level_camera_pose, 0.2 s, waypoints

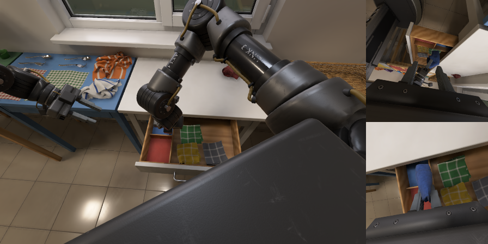R -62 575 351, -6 92 38, 100 8 -4, 15. L -325 447 318, 70 71 -4, 6 0 100, 46. Base. Head -26 57. Camera 1405, 0 84 54, 100 0 0
R485644338494592538600508496015 L419612330570571496506500600046 B500500500 E500500

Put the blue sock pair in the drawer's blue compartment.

R484644339495592538600507496013
